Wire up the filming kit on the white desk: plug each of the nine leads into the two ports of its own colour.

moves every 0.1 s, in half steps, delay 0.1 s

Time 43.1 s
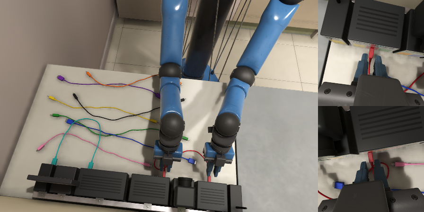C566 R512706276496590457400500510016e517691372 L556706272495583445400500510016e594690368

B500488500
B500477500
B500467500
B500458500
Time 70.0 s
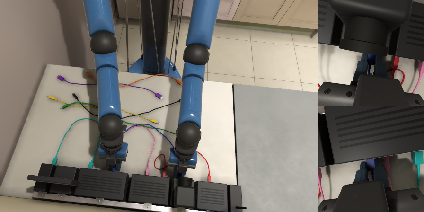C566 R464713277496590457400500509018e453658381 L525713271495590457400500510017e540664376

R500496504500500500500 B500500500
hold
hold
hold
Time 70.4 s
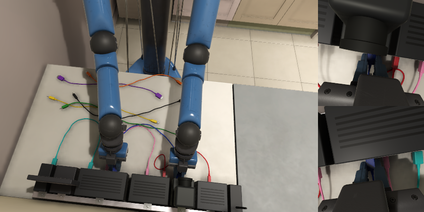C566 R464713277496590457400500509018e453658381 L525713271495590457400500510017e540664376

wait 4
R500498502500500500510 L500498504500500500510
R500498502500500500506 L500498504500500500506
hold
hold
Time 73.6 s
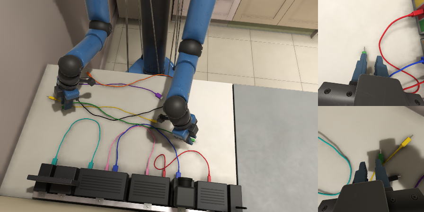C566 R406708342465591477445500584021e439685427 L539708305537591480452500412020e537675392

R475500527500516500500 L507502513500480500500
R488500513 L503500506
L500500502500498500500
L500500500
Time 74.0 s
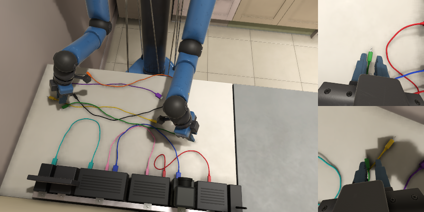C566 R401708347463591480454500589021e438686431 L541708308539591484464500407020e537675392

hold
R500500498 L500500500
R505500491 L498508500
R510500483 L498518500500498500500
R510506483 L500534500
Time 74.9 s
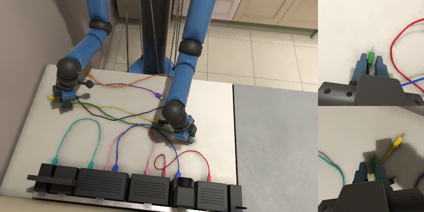C566 R403713343463591481454500589021e438685429 L540718308540591485465500406020e538676393

R500524502 L500502500
R500512500
hold
hold
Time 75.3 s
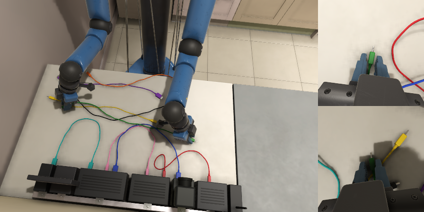C566 R403718343463591480454500589021e439686431 L540719308540591485465500406020e538676394

L500498500500498500479
hold
hold
hold
hold
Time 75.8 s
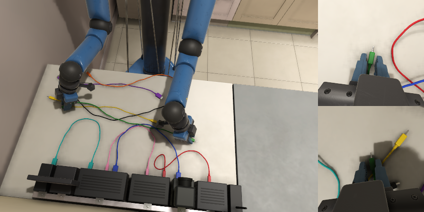C566 R403718343463591480453500589021e439686431 L540718308540591485465500406020e538676393

hold
hold
hold
R500498500500500500479
hold
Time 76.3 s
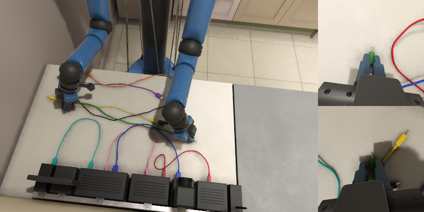C566 R403718343463591480453500589021e439686431 L540718308540591485465500406010e538676393

hold
hold
hold
hold
R502496500 L500494500
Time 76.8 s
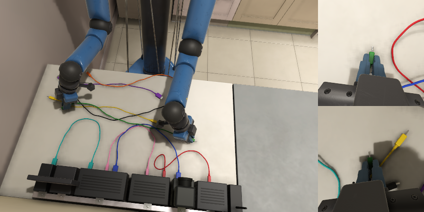C566 R403718343463591480453500589010e439685431 L540718308540591485465500406010e538676393

R502476500 L500476500500502500500
R504456496500498502500 L500456498500504500500
R518448484500490502500 L501446492500514500500
R536450470500482502500 L504446482500524500500
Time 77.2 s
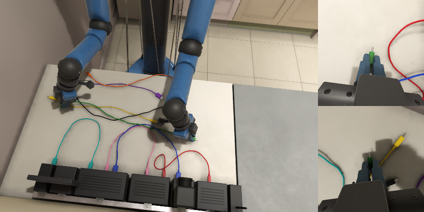C566 R404711342462590479452500588010e439685429 L540712308539591484462500407010e537675393

R554464454500476502500 L507464473500532500500
R569482442498472502500 L508482467500536500500
R574494436498472502500 L508492465500536500500
R574498436498472502500 L508496463500536500500
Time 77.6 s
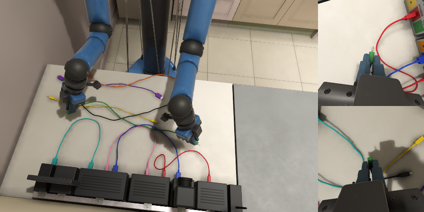C566 R417705331465589472436500577010e440684422 L542705301534591475441500420010e538675391

R574500438496472502500 L508498465500538500500
R574500436496472502500 L508500465498538500500
R574500436496472502500 L508500465498536500500
R574498438496470502500 L508500465500536500500
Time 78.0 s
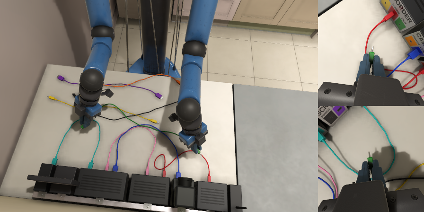C566 R433705317471588463421499562010e444681414 L543705293525590466420500440010e541674389

R574498438496470502500 L508498465500538500500
R574500436498472502500 L508498465500536500500
R574500436498472502500 L508500465500536500500
R574498438496472500500 L508500465498538500500
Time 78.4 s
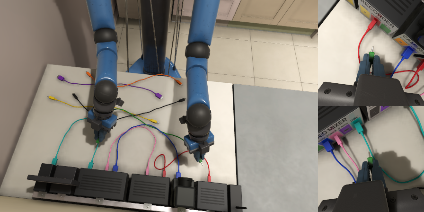C566 R450705302478587456410499543010e449676405 L545705285515591460406500465010e544672386

R574498438496472500500 L508498465498538500500
R572500438496472500500 L508500467500536500500
R567502443496472500500 L508502469500536500500
R556508452496474500500 L505510472500534500500
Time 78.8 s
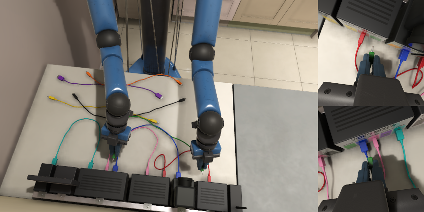C566 R466705288488586450402500522010e454670395 L547705277503590457400500493010e547669381

R536524468496482500500 L504522482500524500500
R518534484498490500500 L503534492500514500500
R506530497498494500500 L500530498
R500520500 L498520500
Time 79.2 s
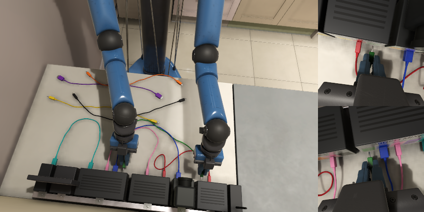C566 R473711282494585447400499510010e457665390 L548711273496591458400500510010e549666378

R498510502
hold
hold
R498500500
R497500492 L501500494
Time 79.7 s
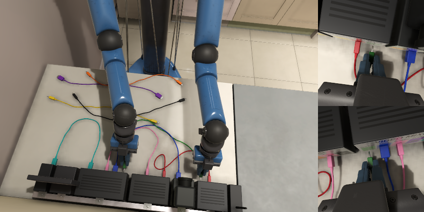C566 R473713282495584447400500509010e456666390 L548713273496590458400500509010e549666378

R498500484502502500500 L499500488
R498500484 L500498486498502502500
R498498486500500500500 L500500486
R498500484 L500500484
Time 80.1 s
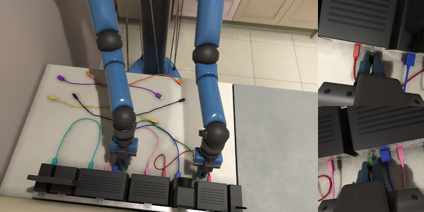C566 R473713279495585448400500510010e457663387 L547713271495590457401499510010e549665376

R498500484 L500498484
R497500490
hold
hold
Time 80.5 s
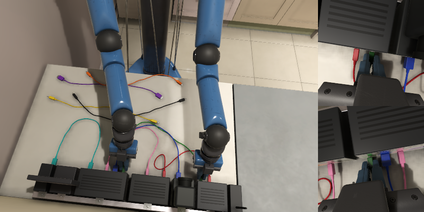C566 R473713277495585448400500510010e457661385 L547713270495590457401499510010e550663374

hold
R497500488 L499498488
R496500479 L498498480
R497502473 L499500476
R496502467 L499500470
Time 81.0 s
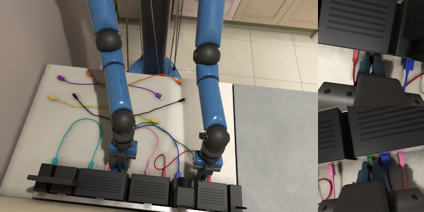C566 R473713277495586449400500510010e457659384 L547713269495591458401499510010e549661373

L499500470
R497502471 L499500472496498500500
R497502488 L501500488
R500502502 L502500502
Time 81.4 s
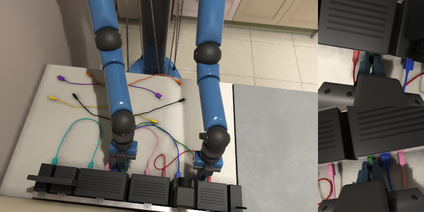C566 R473713277495586450400499510010e457657382 L547713269495591459401499510010e549660371

R500502504 L501500506
hold
hold
hold
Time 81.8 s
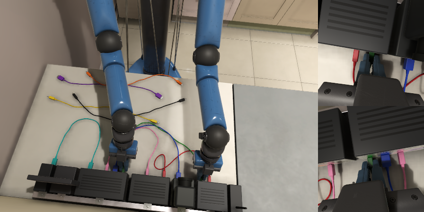C566 R473713277495585448400500510010e457661385 L547713269495590457401500510010e549663374

hold
R498500502500500500510 L500498502500500500510
R498500502500500500506 L502498504500500500506
L502498504
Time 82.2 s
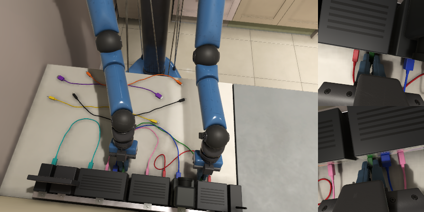C566 R473713277495585448400500509010e457661385 L547713269495590457401499510010e549663374

hold
hold
hold
R502500502 L500500500
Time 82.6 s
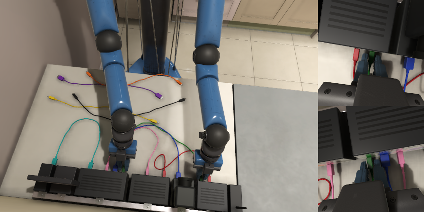C566 R472713277495585448400500510016e457661386 L547713270495590457400500510016e549664375

hold
hold
hold
hold
R500494500 L500496502
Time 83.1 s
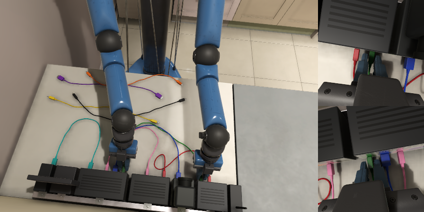C566 R472713277495585448400500510016e457662386 L547713270495590457400500510016e549664375

R500486500e500486500 L500486502e500488500
R500474500e500472500 L500474500e500472500
R500460500e500462500 L500460500e500462498
R500450502e500460500 L500450502e500460500
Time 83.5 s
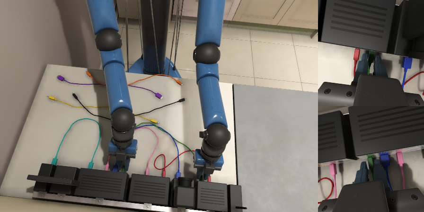C566 R473710277495585448400500510016e457659386 L547710269495590457400500510016e549661375

R500448502e500460500 L500448502e500458500
R500456502e500460500 L500456502e500458500
R500460500e500460500 L500458500e500458500
R500460500e500460500 L500460500e500458500
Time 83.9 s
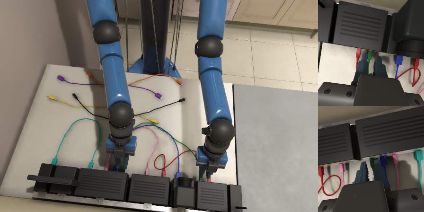C566 R472699277495585448400500510016e457650386 L547699270495590457400500510016e549651375

R500460500e500460500 L500462500e500458500
R500460500e500460500 L500460500e500460500
R500460500e500460500 L500460500e500460500
R500460500e500460500 L500460502e500460500
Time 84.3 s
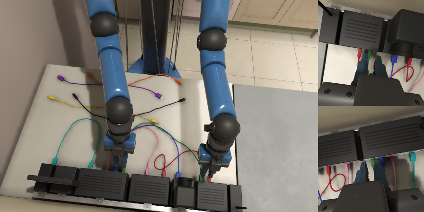C566 R472690277495585448400500510016e457640386 L547690270495590457400500510016e549642375

R500460500e500460500 L500460502e500460500
R500462502e500462500 L500464500e500460500
R500470502e500462502 L500470500e500460500
R500484500e500472500 L500482500e500472500
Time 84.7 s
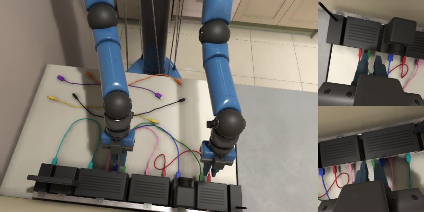C566 R472681277495585448400500510016e457631386 L547681270495590457400500510016e549633375

hold
hold
hold
hold
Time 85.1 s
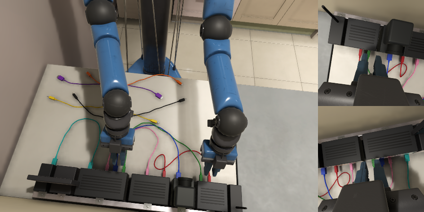C566 R472679277495585448400500510016e457628386 L547679270495590457400500510016e549630375

hold
R497498508500508500505 L499496508500494500505
R490498515500518500500 L498498516500486500500
R481498526500526500500 L495500528500478500500
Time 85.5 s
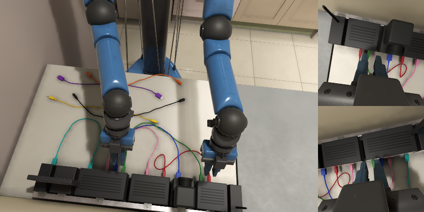C566 R472679278494585448401500512016e457628386 L547679270496590457400500508016e549630375

R472498535502532500500 L492498537500472500500
R467498541502536500500 L491498543500470500500
R467498543502538500500 L491498545500470500500
R467498543502538498500 L491500547500470500500
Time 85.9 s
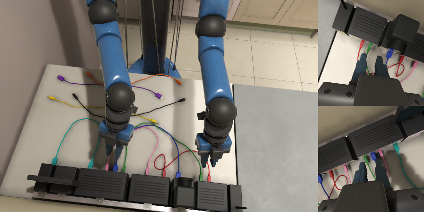C566 R467679285482585451406500535021e457632390 L546679278505590457401499488021e547636382

R467500543502536498500 L491500545502468500500
R467500543502536500500 L491500545502468500500
R467500543502536500500 L491498545500470500500
R467500543502536500500 L491500545500470500500
